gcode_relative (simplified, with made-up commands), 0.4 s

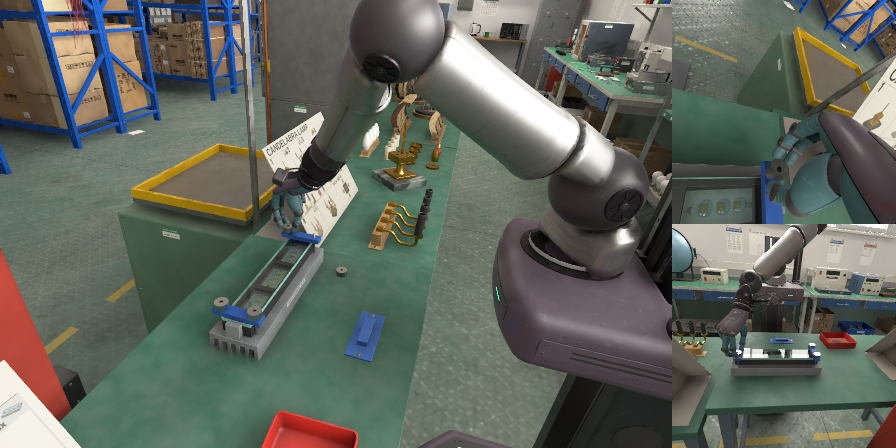R 586 -151 917, 0 0 -100, 88 -47 0, 23, tips 15 27 124, 24 65 125, 6 65 125, -10 43 56, -22 42 51. Base. Camera 258 587 1376, 24 -84 -49, -95 -30 4

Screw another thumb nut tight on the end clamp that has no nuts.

G91 G1 X0.4 Y-0.1 Z0.3 A-0.2 B-0.3 C38.6 S38.0
M100 (thumb) 0.0 -2.3 -0.1
M100 (index) -0.4 4.6 0.0
M100 (middle) 0.0 3.5 0.0
M100 (ring) 0.1 -1.6 6.5
M100 (little) 0.2 -1.8 5.6
